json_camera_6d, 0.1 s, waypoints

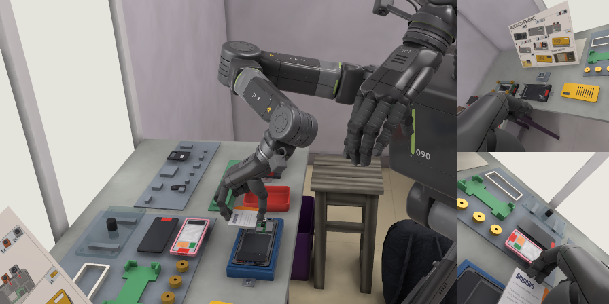R 31 129 1028, 6 89 45, -98 -3 21, 51, tips 15 11 124, 24 78 125, 6 78 125, -10 43 56, -22 42 51. L 220 -17 711, 7 89 45, 84 -30 46, 96, tips 15 12 123, 21 -106 124, 4 -106 125, -13 -107 122, -28 -104 102. Base. Camera 660, -7 -89 -45
{"right": {"position": [0.031, 0.129, 1.028], "rotation": [-0.199, 0.452, -0.869, -0.978, -0.034, 0.206], "gripper": 0.051, "thumb": [0.015, 0.011, 0.124], "index": [0.024, 0.078, 0.125], "middle": [0.006, 0.078, 0.125], "ring": [-0.010, 0.043, 0.056], "little": [-0.022, 0.042, 0.051]}, "left": {"position": [0.220, -0.017, 0.711], "rotation": [-0.544, -0.340, 0.767, 0.836, -0.299, 0.460], "gripper": 0.096, "thumb": [0.015, 0.012, 0.123], "index": [0.021, -0.106, 0.124], "middle": [0.004, -0.106, 0.125], "ring": [-0.013, -0.107, 0.122], "little": [-0.028, -0.104, 0.102]}, "base": [0.000, 0.000, 0.000]}

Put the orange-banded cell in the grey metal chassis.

{"right": {"position": [0.053, 0.173, 1.013], "rotation": [-0.196, 0.450, -0.871, -0.978, -0.031, 0.204], "gripper": 0.037, "thumb": [0.016, 0.024, 0.123], "index": [0.023, 0.072, 0.125], "middle": [0.006, 0.072, 0.124], "ring": [-0.010, 0.043, 0.056], "little": [-0.021, 0.042, 0.051]}, "left": {"position": [0.220, -0.017, 0.711], "rotation": [-0.544, -0.341, 0.767, 0.836, -0.298, 0.461], "gripper": 0.096, "thumb": [0.015, 0.012, 0.123], "index": [0.021, -0.106, 0.124], "middle": [0.004, -0.106, 0.125], "ring": [-0.013, -0.107, 0.122], "little": [-0.028, -0.104, 0.102]}, "base": [0.000, 0.000, 0.000]}
